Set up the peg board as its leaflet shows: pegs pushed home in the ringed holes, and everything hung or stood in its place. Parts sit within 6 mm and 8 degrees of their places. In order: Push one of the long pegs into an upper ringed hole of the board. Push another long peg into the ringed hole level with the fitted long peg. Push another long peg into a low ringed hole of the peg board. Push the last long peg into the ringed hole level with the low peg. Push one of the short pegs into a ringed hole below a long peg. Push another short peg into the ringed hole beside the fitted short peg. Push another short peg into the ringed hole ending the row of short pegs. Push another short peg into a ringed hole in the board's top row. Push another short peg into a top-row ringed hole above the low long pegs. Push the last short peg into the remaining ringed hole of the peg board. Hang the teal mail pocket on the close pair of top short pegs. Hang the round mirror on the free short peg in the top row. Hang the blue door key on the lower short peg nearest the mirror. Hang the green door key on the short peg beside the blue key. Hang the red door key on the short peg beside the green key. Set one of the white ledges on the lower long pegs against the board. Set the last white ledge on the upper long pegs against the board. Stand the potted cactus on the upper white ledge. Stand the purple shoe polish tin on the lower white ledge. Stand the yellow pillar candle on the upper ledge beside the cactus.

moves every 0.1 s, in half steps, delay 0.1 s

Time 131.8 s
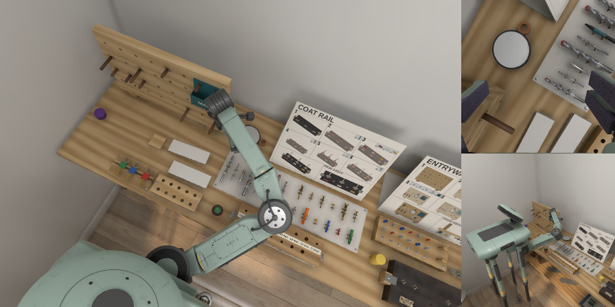C566 R527733367528596504505503400120e548695285

R531568542501532520500e501532522
R531572548501534520500e497524520
R529570550503532520500
R530572552503532520500
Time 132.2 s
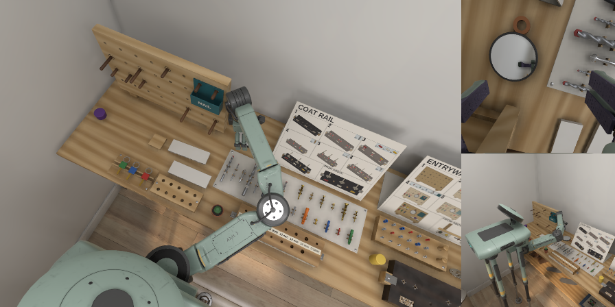C566 R533747377514599500481502402120e547701291

R530574552503532520500
R523564547503528516500
R516548535503520512500
R511528521503512508500
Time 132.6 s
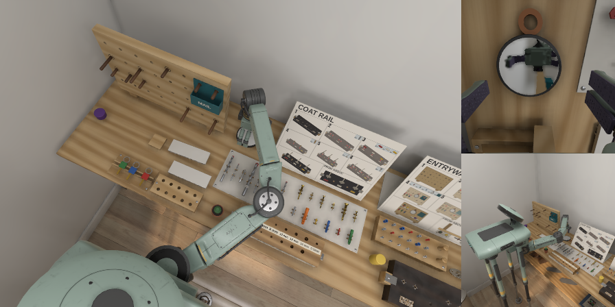C566 R539761386501600499461500408120e546711298

R505510508
R500502502502502500500
hold
hold
